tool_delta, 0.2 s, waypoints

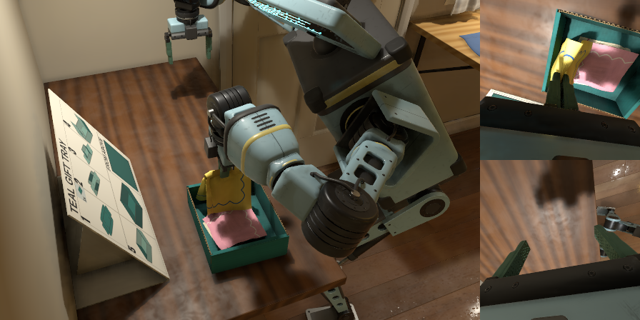R -142 661 1259, 0 100 0, 94 0 33, 109. L -24 694 774, -6 98 19, 32 20 -92, 2. Base. Camera 823, 1 65 76, 100 -2 0

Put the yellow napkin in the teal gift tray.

R500500500 L500493511504500500498 B500500500
